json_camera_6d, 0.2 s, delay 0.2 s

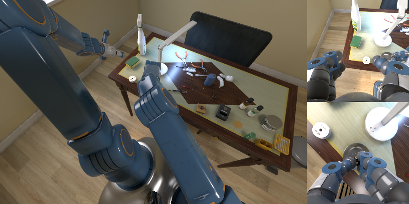R -13 -148 844, -4 4 100, 97 -25 5, 1, tips 0 -15 115, 16 8 119, -17 9 120. L -213 -269 715, 26 -23 94, 93 32 -19, 58, tips 0 41 116, 15 -39 117, -15 -39 117. Camera 752, 0 -49 -87
{"right": {"position": [-0.013, -0.148, 0.844], "rotation": [-0.253, -0.967, 0.026, 0.967, -0.251, 0.047], "gripper": 0.001, "thumb": [0.000, -0.015, 0.115], "index": [0.016, 0.008, 0.119], "middle": [-0.017, 0.009, 0.120]}, "left": {"position": [-0.213, -0.269, 0.715], "rotation": [0.259, -0.920, -0.295, 0.929, 0.321, -0.185], "gripper": 0.058, "thumb": [0.000, 0.041, 0.116], "index": [0.015, -0.039, 0.117], "middle": [-0.015, -0.039, 0.117]}}

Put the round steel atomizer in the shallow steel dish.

{"right": {"position": [-0.021, -0.150, 0.848], "rotation": [-0.260, -0.965, 0.017, 0.965, -0.259, 0.049], "gripper": 0.000, "thumb": [0.000, -0.014, 0.114], "index": [0.015, 0.007, 0.119], "middle": [-0.015, 0.007, 0.119]}, "left": {"position": [-0.213, -0.269, 0.715], "rotation": [0.260, -0.920, -0.295, 0.929, 0.322, -0.185], "gripper": 0.058, "thumb": [0.000, 0.041, 0.116], "index": [0.016, -0.040, 0.117], "middle": [-0.016, -0.040, 0.117]}}
